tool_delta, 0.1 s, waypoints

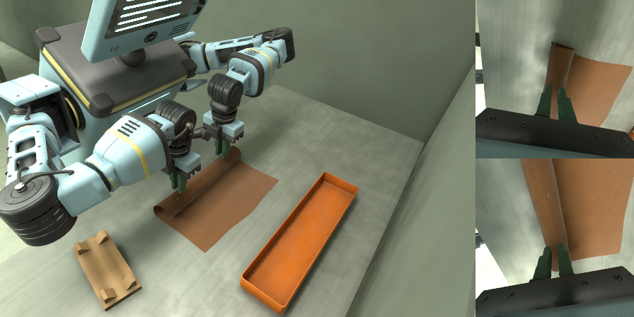R -106 603 588, 0 100 -1, 81 0 -58, 13. L 1 603 738, 0 100 0, 80 0 -59, 13. Base. Camera 667, 5 64 76, 100 -8 0

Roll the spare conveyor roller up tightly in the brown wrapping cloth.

R501497508500500500500 L499496508501499501500 B500500500
